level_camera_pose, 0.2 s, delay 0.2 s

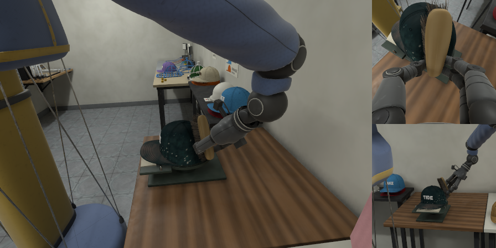R 57 331 531, -39 73 56, 82 1 57, 31, tips 0 -26 176, 15 27 177, -15 28 178. Base. Camera 469, -1 42 91, 100 3 0
R514583383461573556582501557031t500500500i500500500m500500500 B500500500

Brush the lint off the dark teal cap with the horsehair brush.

R504584378486571568598500520016t500527488i500476492m500476492
